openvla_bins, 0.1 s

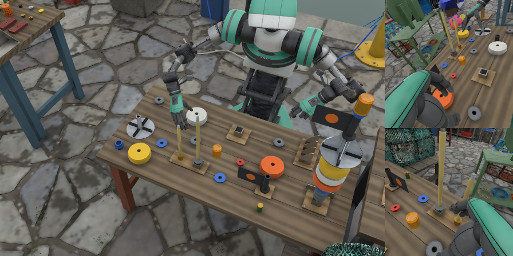R -17 -50 1802, 50 62 60, -19 76 -63, 96, tips 15 -12 123, 21 106 124, 4 106 125, -13 107 122, -28 104 102. L 500 -74 1687, -12 39 91, 89 -36 27, 41, tips 15 -19 125, 24 -75 126, 7 -75 125, -10 -40 66, -21 -39 60. Base. Camera 1523, -2 -65 -76

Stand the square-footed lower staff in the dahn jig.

128 133 133 128 129 128 255 128 128 128 128 128 128 128 128 128 128 128 128 128 128 128 128 133 134 128 128 128 110 128 128 128 128 128 128 128 128 128 128 128 128 128 128 128 128 128 128
